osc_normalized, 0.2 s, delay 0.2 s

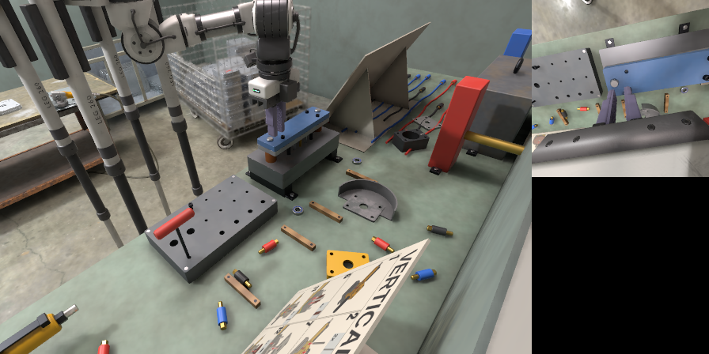R 685 -74 1012, 0 -1 -100, 19 98 -1, 15. Base. Camera 966 -596 1343, -41 67 -62, 87 48 -5

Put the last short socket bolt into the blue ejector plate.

[-0.036, -0.068, -0.009, 0.003, -0.002, 0.217, 0.61, 0.000, 0.000, 0.000]
